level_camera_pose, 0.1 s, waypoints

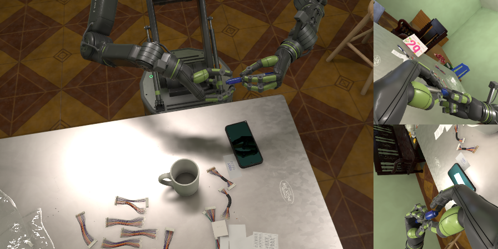R 87 724 562, 98 -8 16, 17 72 -67, 25, tips 15 27 125, 24 67 125, 7 67 125, -10 40 66, -21 39 59. L 134 718 571, -98 11 -17, -18 0 98, 5, tips 14 -36 124, 23 -53 125, 6 -60 125, -10 -43 56, -22 -42 51. Camera 1689, -3 86 51, 100 4 0
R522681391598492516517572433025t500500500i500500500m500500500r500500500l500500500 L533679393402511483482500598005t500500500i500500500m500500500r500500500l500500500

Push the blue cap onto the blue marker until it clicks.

L533680393402510483483501598000t498490497i500502499m500509496
